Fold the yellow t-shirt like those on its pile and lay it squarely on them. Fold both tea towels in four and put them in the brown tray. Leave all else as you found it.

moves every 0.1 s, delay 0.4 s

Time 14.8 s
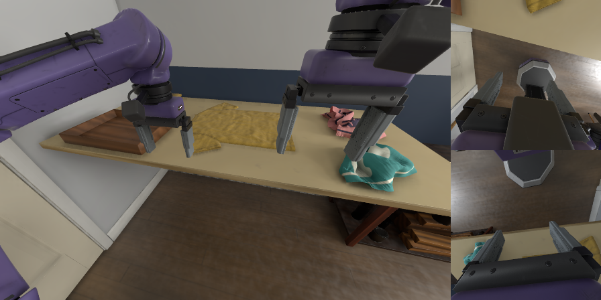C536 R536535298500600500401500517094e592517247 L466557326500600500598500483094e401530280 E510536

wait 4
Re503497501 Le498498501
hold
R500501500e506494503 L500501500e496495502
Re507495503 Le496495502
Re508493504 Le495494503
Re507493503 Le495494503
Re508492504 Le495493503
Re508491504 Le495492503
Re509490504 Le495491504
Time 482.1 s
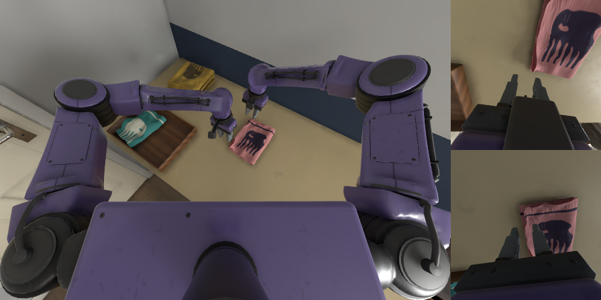C566 R533650364500600500581500442029e582556310 L502650334508600495581490442034e422569311 E500566

R536480473499516500500 L509503493504520502500
R536481472499516500503 L509502492504520502504
R536482470499516500500 L509501493504520503500
R536483469499516500500 L509500493504520503505
R536484469499516499500 L510498493504520502500e508502501
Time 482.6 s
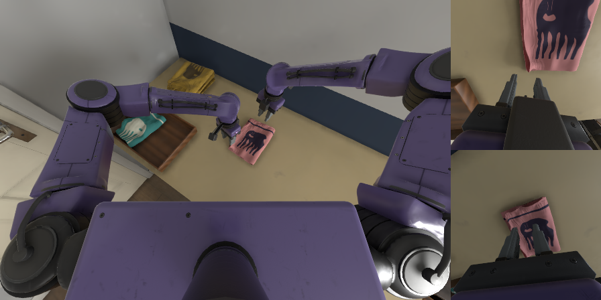C566 R547641355500600501567501426029e595546302 L505652331504600498563496422037e426571312 E500566

R536485469499516499503 L509496493504520502500e508502501
R535486468500516499500 L509493493503520502500e508500501
R535487466500515500500e533503456 L508492494503520502500e508498501
R535488465500515500500e532507454 L509489494502520501503e506497501
R535489465499515500503e531512452 L509487494501521501500e504497500
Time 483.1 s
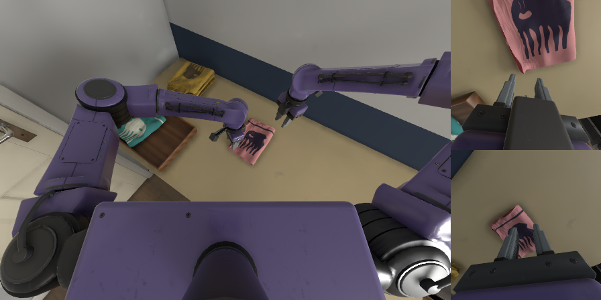C566 R563633341500600500546500411035e612538285 L510652328500600504534503406042e431571312 E500566

R535490465499516499500e529517449 L509486494501521500500e503497500
R533490465499516499500e528527447 L508486494500520500500e502498500
R527492471499513499500e525539454 L507488495500518500500
R518494477498509500500e523563464 L506490496500516500500
R513496484498506499500e517592472 L505493496500514500500
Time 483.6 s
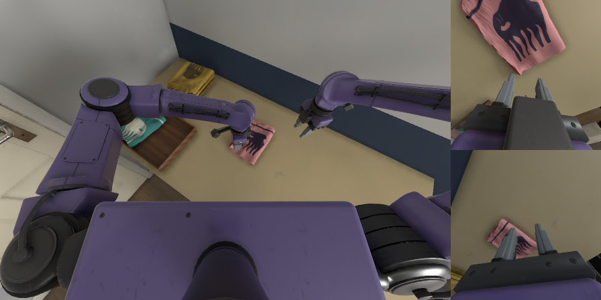C566 R577629328499600501527501404038e623540269 L513648326499600507507507400045e433570313 E500566

R511497487499505499503e508598479 L506496496500515500500
R513498490500505499500e499579483 L507498496500517500500
R511499492500504499500e496544488 L507502495500520500500
R507500494e497519494 L507508494500520500500
Re499504499 L507516494500521500500
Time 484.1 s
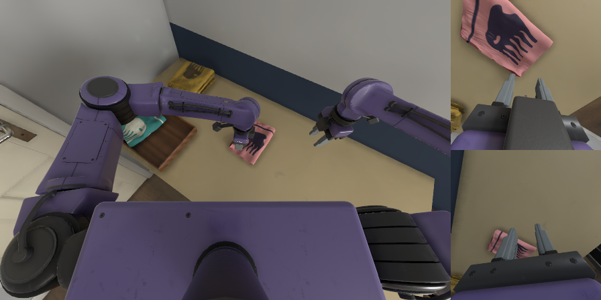C566 R586625317499600500511500401041e634561250 L516642324501600507481507402045e434569313 E500566

L507523496500520500500
L506529496500517500500
L505529497500512499500
L504526497500507499500
L502521497e503514498
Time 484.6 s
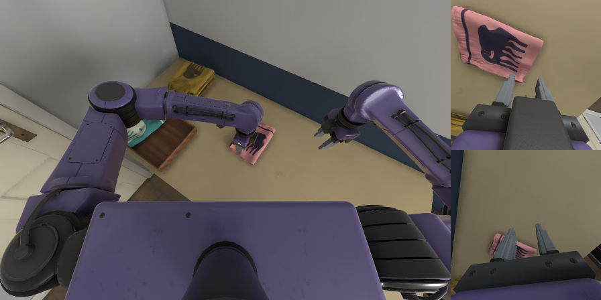C566 R589624315500600500507500400041e634583245 L519646321503600506454507412045e436573313 E500566

L501513499e501511498
L500506500
hold
hold
hold
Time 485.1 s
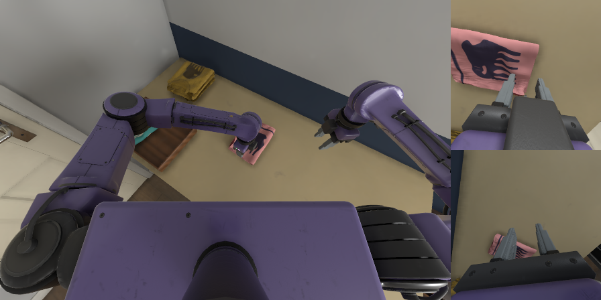C566 R589625315500600500507500400041e634583245 L521657320504600505441507419045e438580312 E500566

hold
hold
L499500501
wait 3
L500511500
L499523500
L499531500
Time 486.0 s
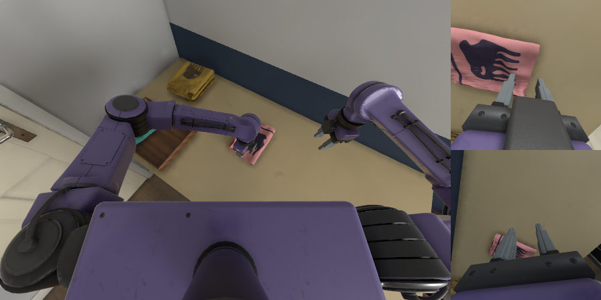C566 R589625315500600500507500400041e634583245 L521658320504600506442507419045e438582312 E500566

L499529500e503518496
L500522500
L500516500
L500509500
hold
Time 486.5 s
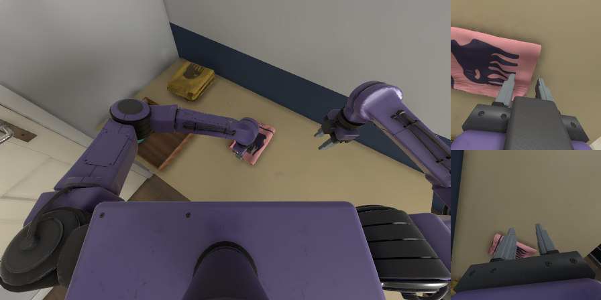C566 R589625315500600500507500400041e634583245 L521665321504600505442507419045e438585311 E500566

L500502501
L501502502500500500496
L502502503501500500500
L503502504502500499490
L503502504
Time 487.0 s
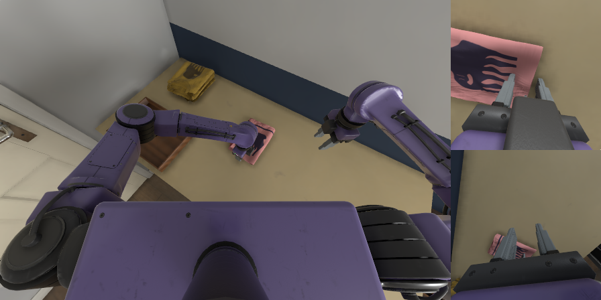C566 R589625315500600500507500400041e634583245 L521670321504600506442507419045e439589311 E500566

L503502504501499498495
L503502505502499498500
L503502504502499498493
L503502505503500498500
L503502504503500498494
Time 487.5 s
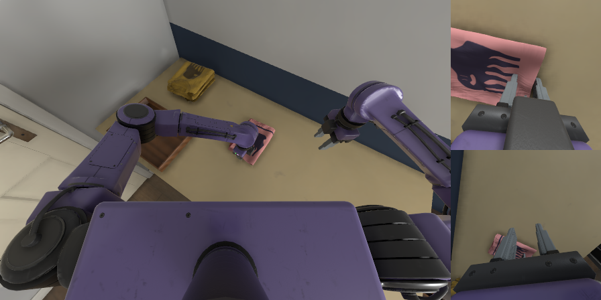C566 R589625315500600500507500400041e634583245 L522670322505600507441508419031e440589311 E500566

L504502505
L504502504502500498494
L504503505
L503503504500500499493
L502503503500500500493
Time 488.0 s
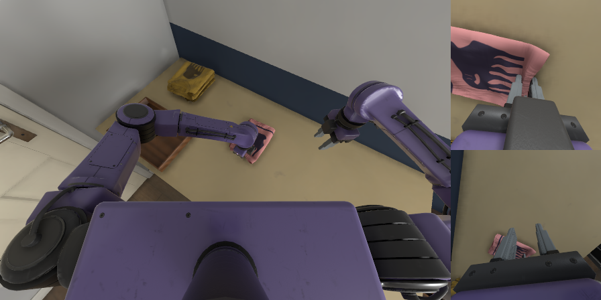C566 R589625315500600500507500400041e634583245 L523670323507599510442513420019e440589311 E500566

L502502502500500500493
L501502502500500500493
L501501502500500500493
L501493502e498499500
L502482503e498492502
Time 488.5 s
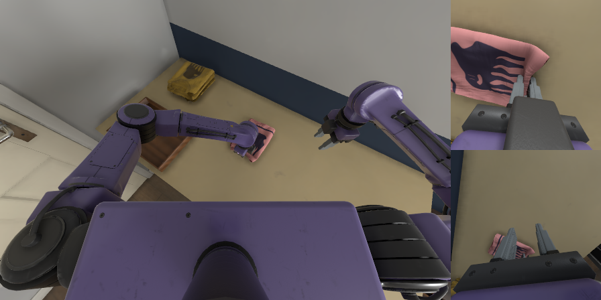C566 R589625315500600500507500400041e634583245 L523670324508599511442513420013e440589311 E500566

L504467506e499484504
L505459507e499478505
L504467506e499485503
Le501491502
hold
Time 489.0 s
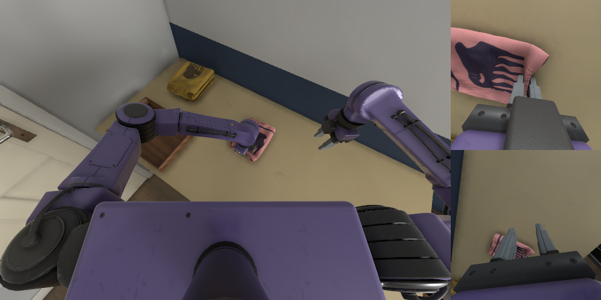C566 R589625315500600500507500400041e634583245 L524665325508599511442514420013e440586311 E500566

hold
L500500500
hold
L501498500
L503492503
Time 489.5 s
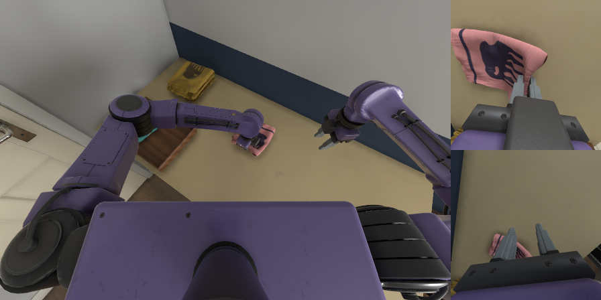C566 R589624315500600500507500400041e634582245 L525657327508599511442514420013e440582312 E500566

L505484507
L508474512e504490501
L510467515
L511462517501500499500
L511461517
L510459517e508482501
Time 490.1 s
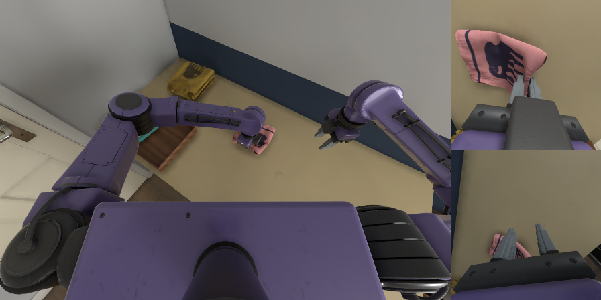C566 R589624315500600500507500400041e634582245 L526653328508599511442514420013e441581312 E500566

L508458516
L506457516501500499500
L504456516502500498500
L500457516503500498500e499480500
L497458516e495483499
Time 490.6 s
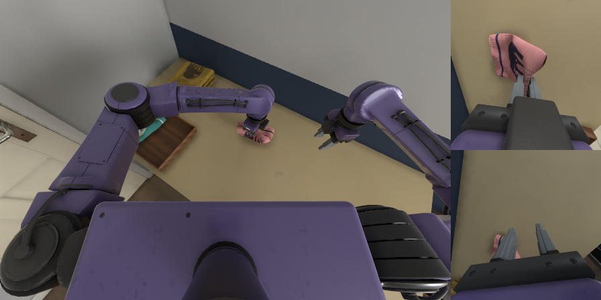C566 R589625315500600500507500400041e634583245 L531636336509599512442515420013e445572313 E500566

L491461516502499499500e491485499
L487464517502499499500e488485499
L480470517502499499500
L475475517
L469481516501500499500
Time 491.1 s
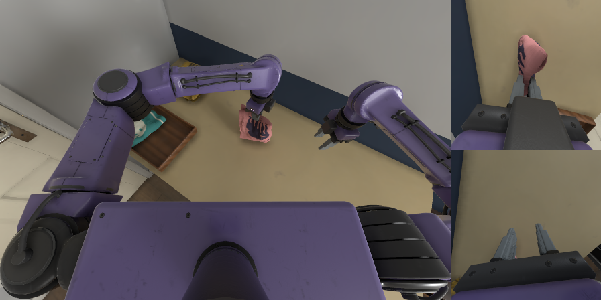C566 R589625315500600500507500400041e634583245 L531619342511598515442518420013e445565313 E500566

L464484516501500499500e469497498
L460488516501500499500e466500497
L457491516501499499500e465503496
L454494515e463504494
L453496513501499499500
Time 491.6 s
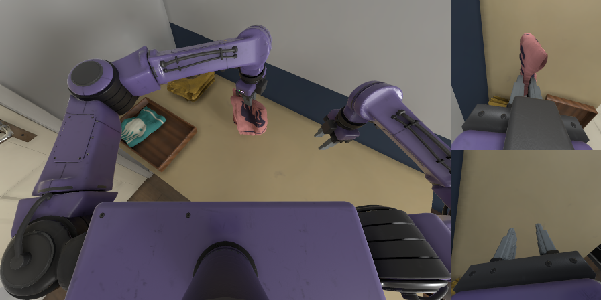C566 R589625315500600500507500400041e634583245 L522607349512598517443521420013e437559312 E500566

L451499512
L451500511501499500500
L451500509501499500500e464506487
L452500508
R500500500 L453500506501500499500
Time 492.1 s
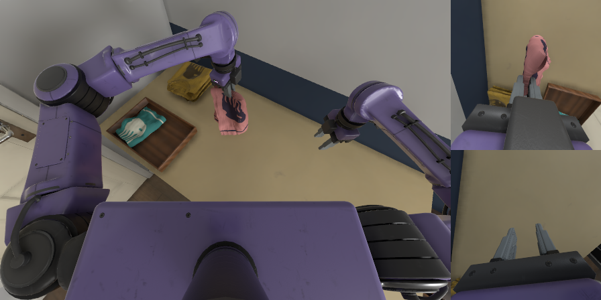C566 R589625315500600500507500400041e634583245 L503604356514597519444524420013e421560310 E500566

L453500505
L454500503501500499500e467506480
L455500502e470506480
L456501501501499500500e471508479
L457501500e474505479
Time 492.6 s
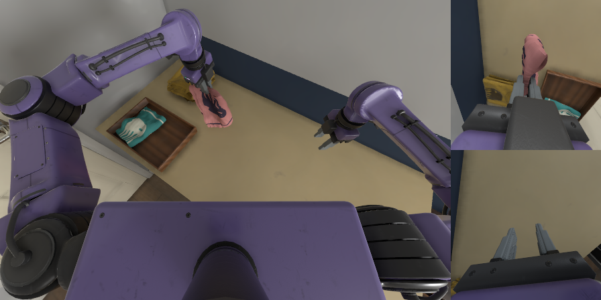C566 R589625315500600500507500400041e634583245 L482604359515597521445526420013e405563304 E500566

L457502499501499500500e474505477
L457503498e475505476
L457503498501500499500e476507476
L458505498
L463505498501500499500
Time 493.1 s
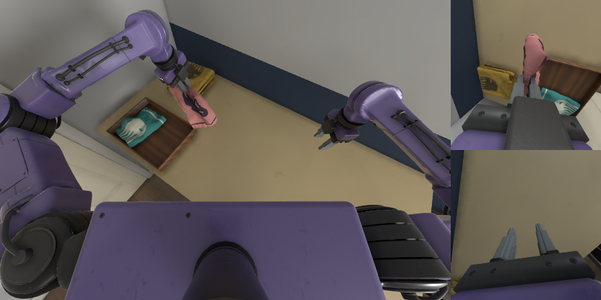C566 R589624315500600500507500400041e634582245 L461604360515596523446527420013e390565293 E500566

L469506498
L477504499
L483503499
hold
hold
